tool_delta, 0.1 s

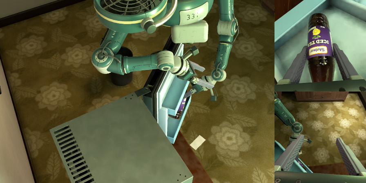R 212 1012 848, 72 67 19, 26 0 -97, 80. L 129 1320 967, -79 60 -16, -37 -66 -66, 58. Camera 1507, -5 79 61, 100 6 0

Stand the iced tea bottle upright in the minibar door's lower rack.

R500500500 L499491497505499483491
